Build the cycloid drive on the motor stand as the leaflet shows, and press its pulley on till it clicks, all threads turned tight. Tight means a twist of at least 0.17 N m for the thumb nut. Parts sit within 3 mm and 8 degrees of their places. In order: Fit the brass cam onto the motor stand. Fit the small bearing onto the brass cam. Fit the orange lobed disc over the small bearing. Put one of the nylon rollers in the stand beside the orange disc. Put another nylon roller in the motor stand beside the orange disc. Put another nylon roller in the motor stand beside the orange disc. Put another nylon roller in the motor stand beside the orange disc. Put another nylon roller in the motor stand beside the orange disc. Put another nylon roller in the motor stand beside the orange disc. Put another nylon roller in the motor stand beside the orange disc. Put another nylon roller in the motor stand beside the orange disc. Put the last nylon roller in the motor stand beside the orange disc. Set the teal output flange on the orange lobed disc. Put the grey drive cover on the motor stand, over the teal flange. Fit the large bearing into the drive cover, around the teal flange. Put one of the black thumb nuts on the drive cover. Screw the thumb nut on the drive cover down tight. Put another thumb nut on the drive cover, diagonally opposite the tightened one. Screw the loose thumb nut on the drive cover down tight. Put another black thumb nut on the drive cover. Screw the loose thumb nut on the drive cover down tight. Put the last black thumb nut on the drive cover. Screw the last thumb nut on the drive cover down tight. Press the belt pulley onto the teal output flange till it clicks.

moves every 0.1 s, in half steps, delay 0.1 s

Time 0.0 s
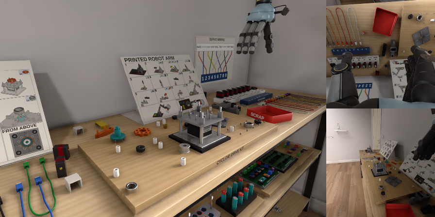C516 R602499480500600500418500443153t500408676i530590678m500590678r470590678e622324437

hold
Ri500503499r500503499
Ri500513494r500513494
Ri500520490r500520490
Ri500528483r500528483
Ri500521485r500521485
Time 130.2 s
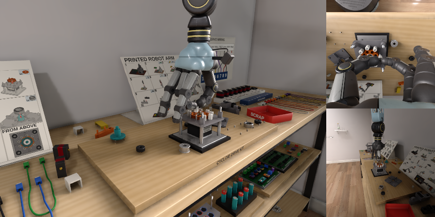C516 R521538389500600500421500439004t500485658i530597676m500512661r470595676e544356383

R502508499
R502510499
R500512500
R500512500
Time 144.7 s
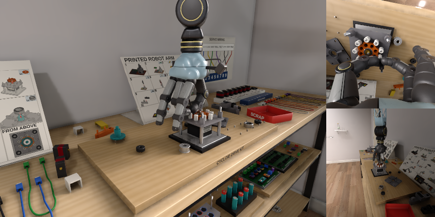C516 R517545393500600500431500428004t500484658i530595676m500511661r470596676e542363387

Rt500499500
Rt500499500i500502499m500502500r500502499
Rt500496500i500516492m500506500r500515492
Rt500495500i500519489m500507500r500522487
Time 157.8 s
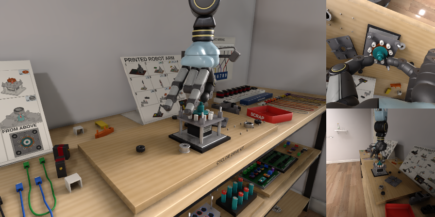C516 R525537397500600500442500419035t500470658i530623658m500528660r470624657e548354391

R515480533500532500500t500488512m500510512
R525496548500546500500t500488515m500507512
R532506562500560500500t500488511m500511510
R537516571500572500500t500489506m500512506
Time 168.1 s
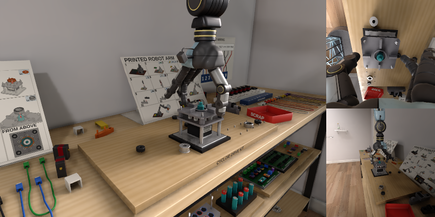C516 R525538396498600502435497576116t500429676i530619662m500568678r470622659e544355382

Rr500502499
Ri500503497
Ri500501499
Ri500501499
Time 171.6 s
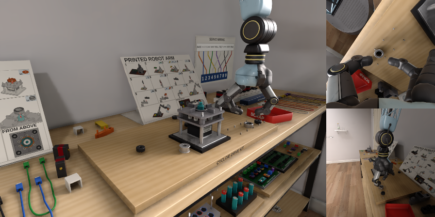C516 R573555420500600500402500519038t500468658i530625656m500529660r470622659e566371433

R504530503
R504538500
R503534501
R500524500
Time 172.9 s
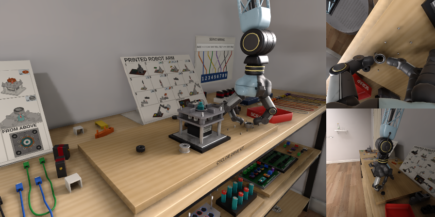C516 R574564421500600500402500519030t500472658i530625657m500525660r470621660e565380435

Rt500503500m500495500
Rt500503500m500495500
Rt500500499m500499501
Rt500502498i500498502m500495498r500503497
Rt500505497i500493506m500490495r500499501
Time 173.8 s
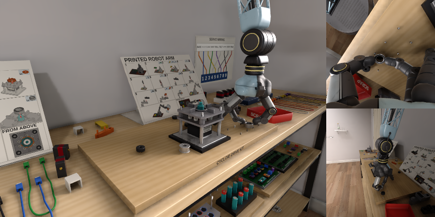C516 R574564421500600500402500519024t500474658i530618662m500521660r470615665e565380435

Ri500492506r500492505
Ri500492505r500493504
R500496500r500492504
R500486500
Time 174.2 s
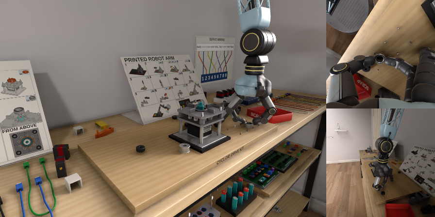C516 R574563421500600500402500519024t500474658i530609669m500520660r470606671e565380435

R500468500i500496502r500493503
R497448499i500495503r500493503
R486428494
R469414484i500496502
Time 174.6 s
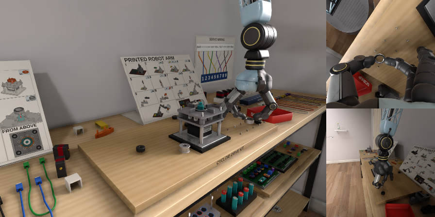C516 R573558421500600500402500519024t500473658i530603673m500520660r470597675e566374434

R450408474
R433412467
R423424461i500498501
R412438458
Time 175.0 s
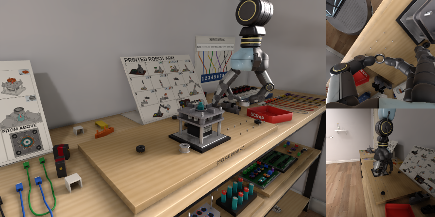C516 R564540416500600501402499519024t500473658i530599675m500520660r470595676e564355421

R405454452
R399472449
R399486449
R403494453
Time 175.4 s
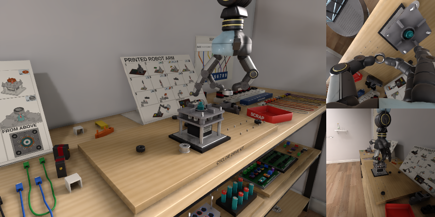C516 R546530407500600500402500519024t500473658i530597676m500520660r470595676e557346400

R415500459
R433504467
R457510478
R478516489
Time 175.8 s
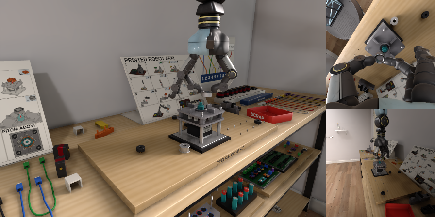C516 R528529398500600500402500519024t500473658i530597676m500520660r470595676e549347385

R492516497
hold
hold
hold
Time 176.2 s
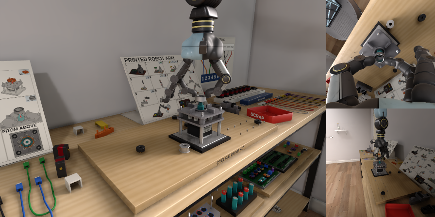C516 R525532396500600500402500519024t500473658i530597676m500520660r470595676e547350383

hold
hold
R502502499
R502506499
R503512501
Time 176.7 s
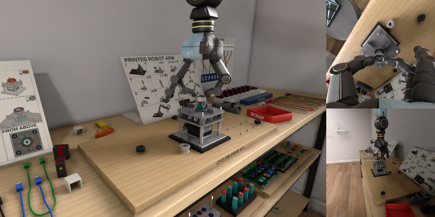C516 R525532396500600500402500519024t500473658i530597676m500520660r470595676e547350383

R503518501
R502520499
R500518500
R498510501
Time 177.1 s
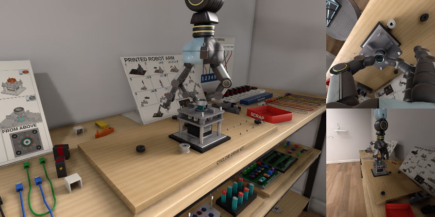C516 R525535396500600500402500519024t500473658i530597676m500520660r470595676e546353385

hold
hold
hold
R502504499
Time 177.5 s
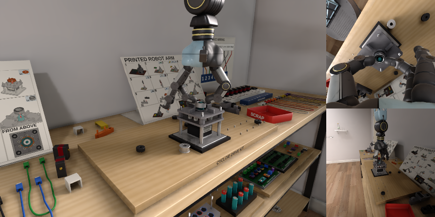C516 R525537396500600500402500519024t500473658i530597676m500520660r470595676e545354385

R500508500
R500510500
R500508500
hold
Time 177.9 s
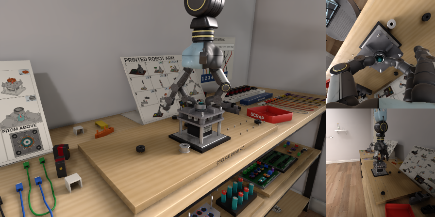C516 R525538396500600500402500519024t500473658i530597676m500520660r470595676e545356385

hold
R501500502
hold
hold
hold
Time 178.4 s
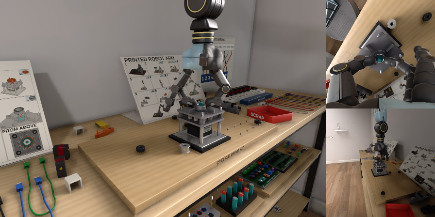C516 R525539396500600500402500519024t500473658i530597676m500520660r470595676e544356386

Rt500505498m500492497
Rt500499500m500499500
Rm500501500
Rt500499500
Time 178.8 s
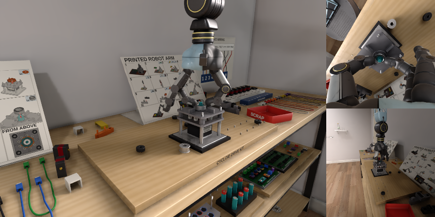C516 R525539396500600500402500519024t500473659i530597676m500520661r470595676e544356386

Rt500498500m500502500
Rt500496500i500512493m500506500r500513493
Rt500496500i500520488m500507500r500520489
Rt500498500i500520487
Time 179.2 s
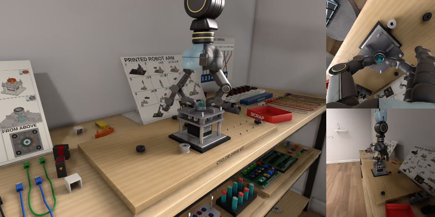C516 R525539396500600500402500519030t500471658i530603673m500524661r470601673e544356386

Ri500513490r500514490
Ri500506495r500512491
Ri500503497
Ri500504497r500506495
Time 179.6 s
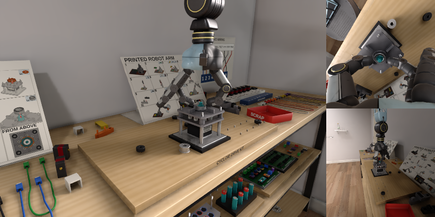C516 R525539396500600500402500519035t500469658i530617664m500528661r470621660e544356386

Ri500505496
hold
Ri500505496
Ri500504496
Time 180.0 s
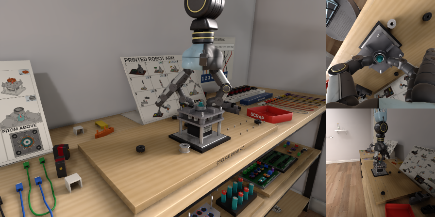C516 R525539396500600500402500519036t500469658i530622660m500528661r470624657e544356386

hold
R502498499t500502500m500498500
R502490499t500502499m500497499
R499480498t500504498i500501499m500493497r500496504
R488474495t500500499i500504496m500499499r500501500
R477476490t500503499i500503497m500496498r500498502
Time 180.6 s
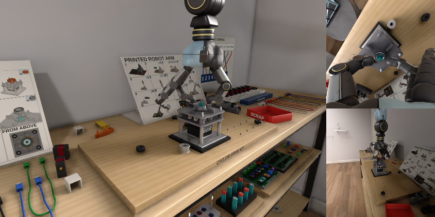C516 R525536396500600500402500519029t500472657i530620662m500524659r470623658e545355385

R453486479t500500501i500505496m500502502r500501499
R433496467
R410500457
R397504450i500504496m500501500r500503497
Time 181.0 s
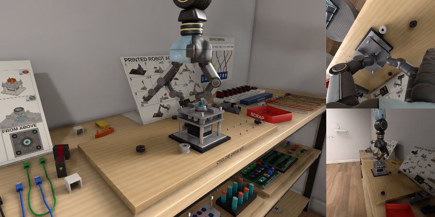C516 R514534391500600500402500519029t500472658i530622660m500525660r470623659e544353378

R394516447
R397534450i500503497e465560424
R406554454i500504496e463578438
R416566460
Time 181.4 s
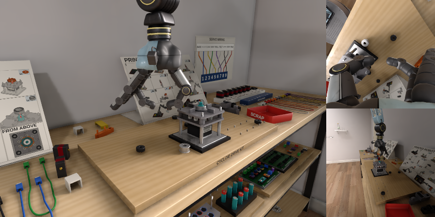C516 R493538381500600500402500519030t500472658i530621660m500525660r470622659e537362362

R440570471
R461564482
R482550491i500505496
R495532498
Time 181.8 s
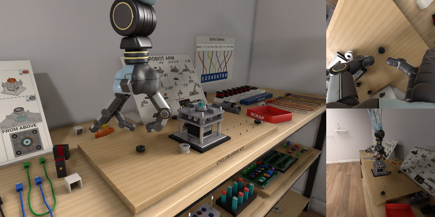C516 R482552375501600500402501519030t500472658i530622660m500525660r470622659e531379355

R501516502i500503497
hold
hold
hold
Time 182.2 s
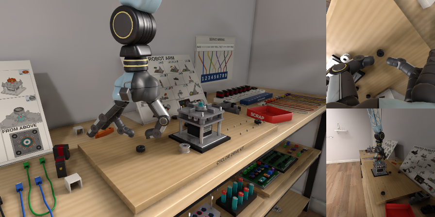C516 R481555375500600500402500519030t500472658i530625656m500525660r470622659e530383355

hold
hold
hold
R501498502
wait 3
R500508500
R500518500
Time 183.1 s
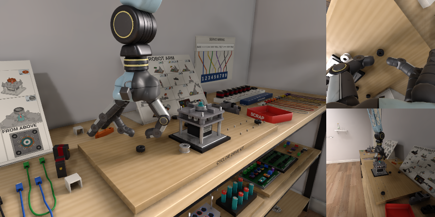C516 R481555375500600500402500519030t500472658i530625656m500525660r470622659e530382356

R499532503
R499540503
R500536500
R502524499
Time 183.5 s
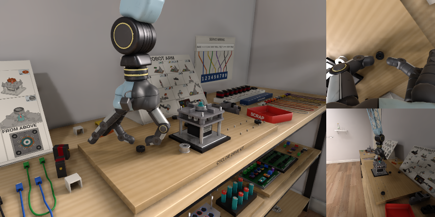C516 R481561376500600500402500519030t500472658i530625656m500525660r470622659e529388356

R500510500
R500504500
hold
hold
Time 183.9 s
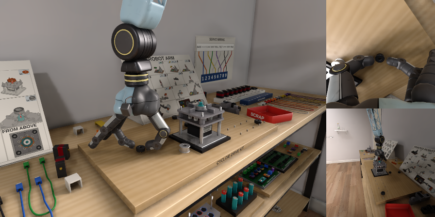C516 R481564376500600500402500519030t500472658i530625656m500525660r470622659e528391357

hold
Rt500504500m500497500r500502498
Rt500505500m500495500
Rt500505500m500495500
Rt500504500m500495500r500503497
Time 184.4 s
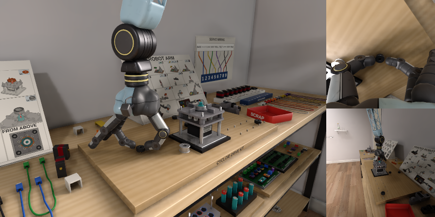C516 R481564375500600500402500519024t500475658i530625656m500522660r470621660e528391357

Rt500503500m500495500
Rt500503500m500495500
Rt500500499i500499501m500497499r500503497
Rt500501498i500495504m500496497r500501499
Rt500503498i500493506m500494497r500499500
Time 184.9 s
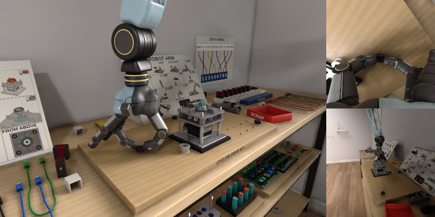C516 R481564375500600500402500519018t500477659i530625656m500518661r470621661e528391357

Ri500493506r500499500
Ri500494505
Ri500495504r500503498
Rr500504497
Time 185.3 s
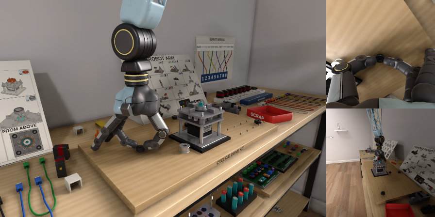C516 R481564375500600500402500519017t500477658i530617663m500517660r470615665e528391357

hold
R500492500
R503480501
R508462507
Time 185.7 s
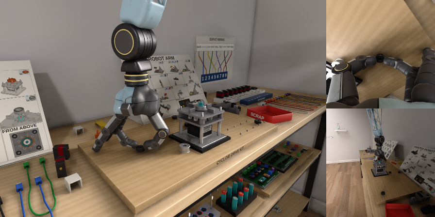C516 R481563375500600500402500519017t500477658i530615665m500517660r470618663e528390357

R517448516500498500500t500505498i500498501m500494498r500499501
R536442531i500497502r500498501
R554438542500496500500t500506498i500496503m500492497r500497502
R569434554499496498500t500506497i500495503m500491496
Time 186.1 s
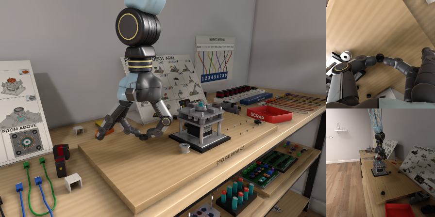C516 R484554378499600500402499518017t500478658i530613666m500517660r470617664e531380359

R573430559499494498500t500507497i500495503m500490495r500494504
R577428561499494498500i500496502m500489494r500493505
R576430559499494498500t500508496i500495503m500488494r500492505e540424551
R583438563499496498500i500494503m500487494r500493504
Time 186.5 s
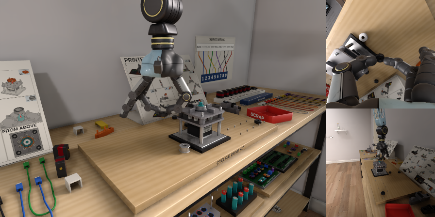C516 R499540390499600500401499514016t500478658i530607670m500517660r470611667e538364371

R584452566499496498500i500494503m500487493r500494503
R585470568499494498500t500509495i500494503m500486493r500493504
R579488565499494498500i500495503r500492504
R563506548
